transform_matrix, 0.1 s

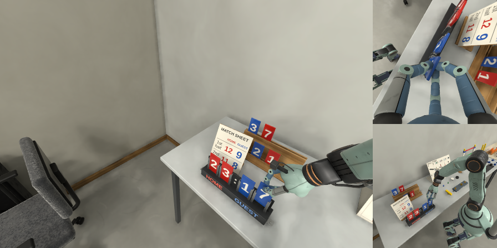R 327 -161 161, 41 30 -86, 53 -85 -5, 2, tips 0 -12 146, 7 5 145, -5 5 146. Base. Camera 67 190 667, 79 -18 -58, -23 -97 0
matrix: 0.743 0.530 0.409 0.327 0.437 -0.846 0.304 -0.161 0.507 -0.047 -0.860 0.161; gripper: 0.002; thumb: 0.000 -0.012 0.146; index: 0.007 0.005 0.145; middle: -0.005 0.005 0.146
base: 0.000 0.000 0.000

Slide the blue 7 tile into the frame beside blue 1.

matrix: 0.743 0.530 0.408 0.327 0.437 -0.847 0.303 -0.161 0.507 -0.047 -0.861 0.155; gripper: 0.000; thumb: 0.000 -0.001 0.141; index: -0.004 -0.002 0.139; middle: 0.007 -0.004 0.138
